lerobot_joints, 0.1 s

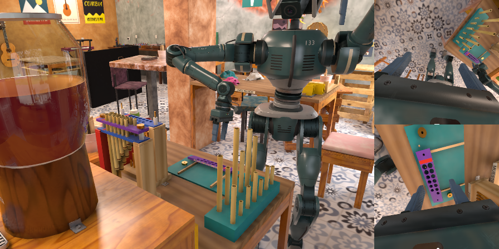R joints 94 68 -123 135 -125 70 8, 334 -274 155, 20 -9 -98, 90 -37 22, 56. L joints 142 15 -124 54 -41 108 -149, 492 162 612, 0 0 -100, 0 -100 0, 110. Torso joints 424. Base. Camera 1423 -69 615, -90 -28 -34, -29 96 -2
{"right_j1.pos": 93.6, "right_j2.pos": 67.8, "right_j3.pos": -123.4, "right_j4.pos": 134.8, "right_j5.pos": -124.9, "right_j6.pos": 69.6, "right_j7.pos": 8.3, "right_grip.pos": 51, "left_j1.pos": 142.3, "left_j2.pos": 15.3, "left_j3.pos": -124.1, "left_j4.pos": 53.8, "left_j5.pos": -41.1, "left_j6.pos": 108.2, "left_j7.pos": -149.0, "left_grip.pos": 100, "t1.pos": 424.2, "forward.pos": 0.0, "left.pos": 0.0, "turn_left.pos": 0.0}

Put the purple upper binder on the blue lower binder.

{"right_j1.pos": 84.4, "right_j2.pos": 63.7, "right_j3.pos": -123.6, "right_j4.pos": 132.8, "right_j5.pos": -134.4, "right_j6.pos": 67.4, "right_j7.pos": 14.6, "right_grip.pos": 51, "left_j1.pos": 142.3, "left_j2.pos": 15.2, "left_j3.pos": -124.1, "left_j4.pos": 53.5, "left_j5.pos": -41.0, "left_j6.pos": 108.4, "left_j7.pos": -149.1, "left_grip.pos": 100, "t1.pos": 423.0, "forward.pos": 0.0, "left.pos": 0.1, "turn_left.pos": 0.0}
